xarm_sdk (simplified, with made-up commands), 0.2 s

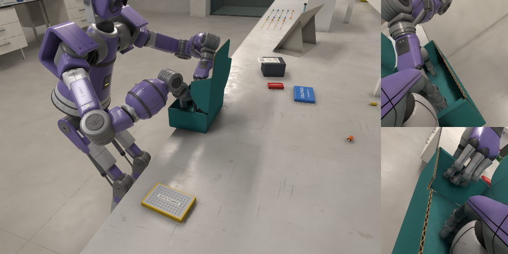R 471 -37 918, 11 -3 -99, 31 95 1, 41, tips 15 18 124, 21 73 125, 4 74 125, -13 75 122. L 452 116 957, 1 0 -100, 0 100 0, 19, tips 13 -33 123, 20 -66 125, 4 -68 124, -13 -68 121. Base. Camera 807 -912 1479, -31 78 -55, 94 35 -2
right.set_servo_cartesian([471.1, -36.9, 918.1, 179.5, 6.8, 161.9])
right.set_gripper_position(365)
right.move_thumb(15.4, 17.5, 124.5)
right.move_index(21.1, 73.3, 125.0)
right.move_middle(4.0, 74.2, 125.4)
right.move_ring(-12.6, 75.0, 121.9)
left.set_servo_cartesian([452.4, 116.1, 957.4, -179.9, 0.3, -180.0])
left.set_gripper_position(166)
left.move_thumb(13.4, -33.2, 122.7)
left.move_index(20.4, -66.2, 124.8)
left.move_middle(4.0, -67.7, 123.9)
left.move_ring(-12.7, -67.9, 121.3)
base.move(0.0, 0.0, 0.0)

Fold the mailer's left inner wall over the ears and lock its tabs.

right.set_servo_cartesian([472.9, -38.4, 905.2, 179.0, 6.6, 162.0])
right.set_gripper_position(234)
right.move_thumb(13.4, 22.6, 123.5)
right.move_index(21.3, 74.6, 125.6)
left.set_servo_cartesian([449.5, 117.1, 956.4, -179.8, 0.1, -180.2])
left.set_gripper_position(5)
left.move_thumb(19.0, -52.3, 116.2)
left.move_index(20.3, -55.3, 121.8)
left.move_middle(4.0, -63.7, 123.4)
left.move_ring(-12.7, -66.1, 121.3)
base.move(0.2, -0.1, 0.0)
